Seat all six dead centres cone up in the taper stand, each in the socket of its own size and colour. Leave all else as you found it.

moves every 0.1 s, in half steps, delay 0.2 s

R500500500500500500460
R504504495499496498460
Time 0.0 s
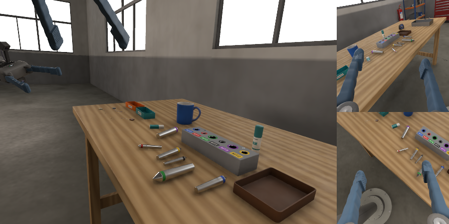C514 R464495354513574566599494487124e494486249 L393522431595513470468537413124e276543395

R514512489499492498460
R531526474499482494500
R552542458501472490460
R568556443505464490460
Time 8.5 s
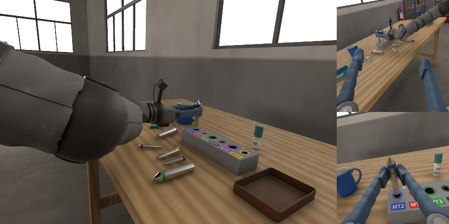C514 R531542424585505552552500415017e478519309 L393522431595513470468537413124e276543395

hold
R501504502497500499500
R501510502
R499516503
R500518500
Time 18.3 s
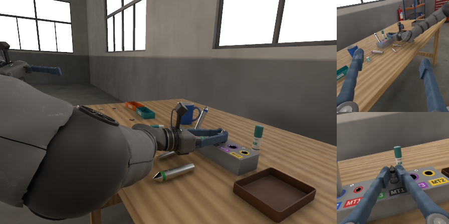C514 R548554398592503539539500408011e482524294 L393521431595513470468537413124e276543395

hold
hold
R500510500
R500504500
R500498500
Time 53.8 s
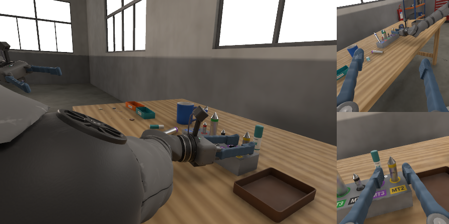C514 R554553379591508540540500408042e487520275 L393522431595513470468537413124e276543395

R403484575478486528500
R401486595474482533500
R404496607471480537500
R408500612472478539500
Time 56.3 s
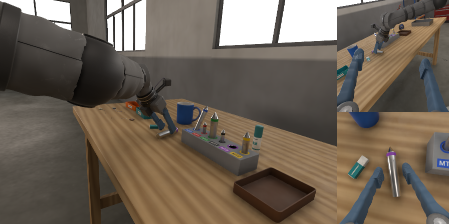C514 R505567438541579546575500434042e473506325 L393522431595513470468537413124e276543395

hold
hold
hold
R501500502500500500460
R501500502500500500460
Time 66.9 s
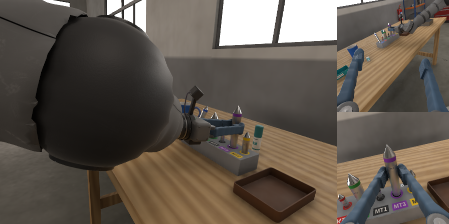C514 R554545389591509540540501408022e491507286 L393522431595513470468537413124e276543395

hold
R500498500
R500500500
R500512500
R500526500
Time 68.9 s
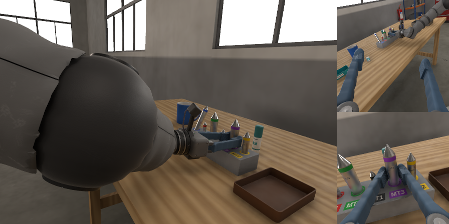C514 R554554389591508540540500408021e489512288 L393521431595513470468537413124e276543395

hold
R499488498
hold
hold
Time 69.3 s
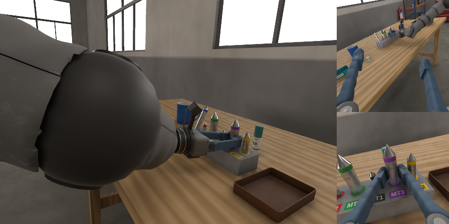C514 R554554389591510540540500408021e489511288 L393522431595513470468537413124e276543395

R499494498500502500510
R499498498500502500508
R499500498
hold
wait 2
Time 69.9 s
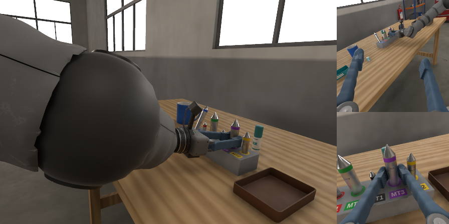C514 R554554389592510539539500408029e489512288 L393522431595513470468537413124e276543395

hold
R500500500
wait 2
R493498497
R484494493e505494492
R463490490498500501500
R444484493498498504500
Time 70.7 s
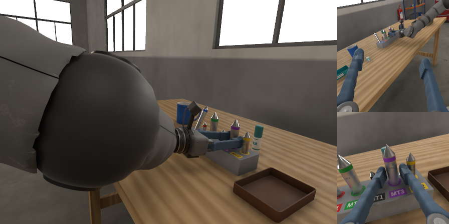C514 R553554388592510539539500408029e489512287 L393522431595513470468537413124e276543395

R416478505494498513500
R400474521491496522500
R398470548484496531500e503476527
R411470572480494536500e499464555
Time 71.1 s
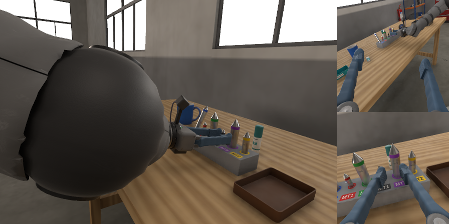C514 R541550389590517540540500409029e490511285 L393522431595513470468537413124e276543395

R438472600480494539500e492452585
R465476617481492541500
R492478626481492541500
R508478625483494537500
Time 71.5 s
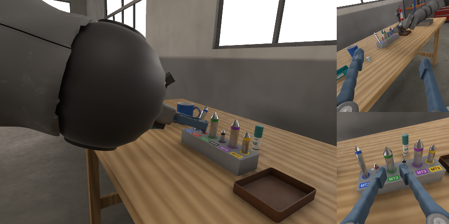C514 R529546404582541540544499410029e489504297 L393522431595513470468537413124e276543395

R513480603488494529500
R511486574492496521500
R507492538
hold
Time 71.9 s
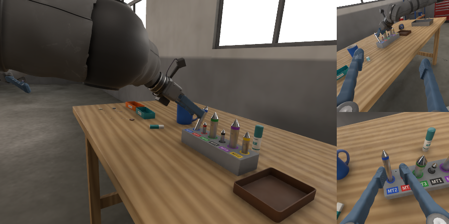C514 R530542422572559538547500412029e483496315 L393522431595513470468537413124e276543395

hold
hold
R512508504
R521518511500498500500
R531528516
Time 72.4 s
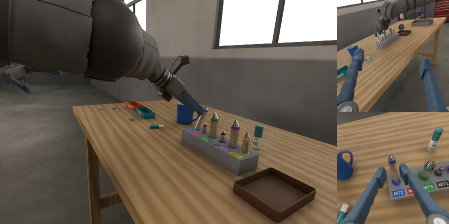C514 R530542424570560538547500412029e482495317 L393522431595513470468537413124e276543395

R534530516
R530524514
R521518511
hold
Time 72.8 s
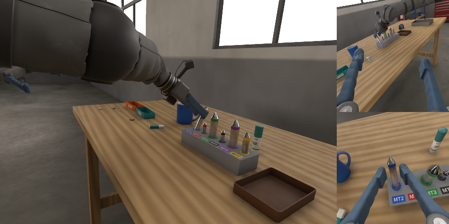C514 R536546427570560538548500412029e479497320 L393522431595513470468537413124e276543395

R504504502
hold
hold
hold
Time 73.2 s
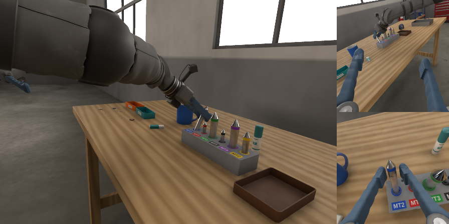C514 R538548428570560538548500412029e478497321 L393522431595513470468537413124e276543395

R500500500500500500471
hold
hold
hold
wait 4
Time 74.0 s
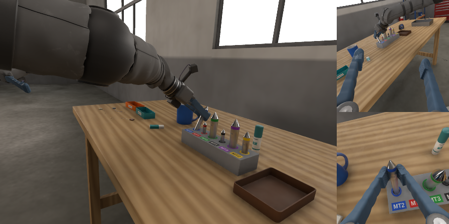C514 R538548428570560538548500412015e478497321 L393522431595513470468537413124e276543395

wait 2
R497500499502500496500
R496498498505500490500
R492496495509500480500
R489492493514500473500
R486492492518500468500
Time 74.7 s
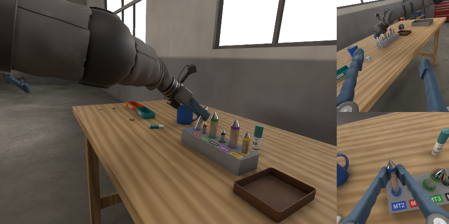C514 R537548428573555540548500412015e479498320 L393522431595513470468537413124e276543395

R485490491520500464500
R483492492520500464500
R483492492518500465500
R487494494515500472500
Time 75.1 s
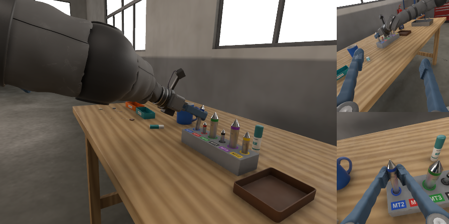C514 R535546426582535545548500412015e480504316 L393522431595513470468537413124e276543395

R491496496512500481500
hold
R497498499502500496500
hold
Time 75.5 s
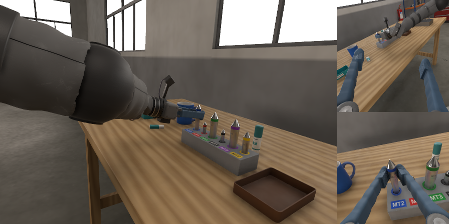C514 R533546425586520547548500412015e479509315 L393522431595513470468537413124e276543395

hold
hold
R500512500
R500526500499500498500
R500540500e491512508
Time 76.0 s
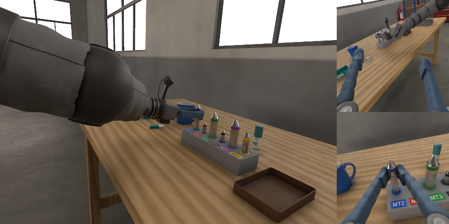C514 R533546425586520547548500412015e479509315 L393522431595513470468537413124e276543395

R500542500
R500536500
R500532500
R500524500
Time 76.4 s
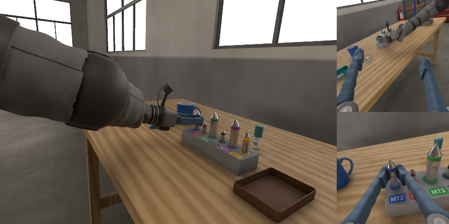C514 R533553425586519547548499412015e477512316 L393522431595513470468537413124e276543395

R500520500
hold
hold
hold
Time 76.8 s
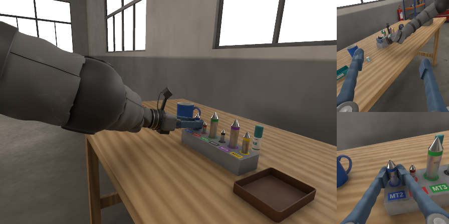C514 R533554426587518547548499412014e476513317 L393522431595513470468537413124e276543395

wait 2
R492508495
R492504495
R492496495
R492490495
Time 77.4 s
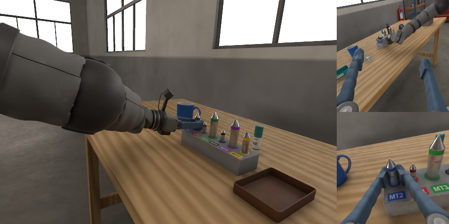C514 R534555426587518547547499412011e476513317 L393522431595513470468537413124e276543395

R492488495
hold
hold
R492494495500498500522
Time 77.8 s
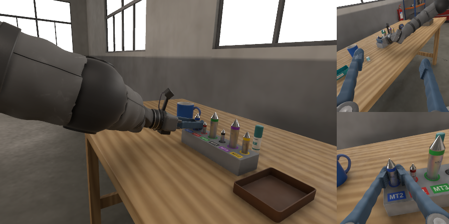C514 R534555426586520546548499412011e476513317 L393522431595513470468537413124e276543395

R492498495
hold
hold
hold
hold
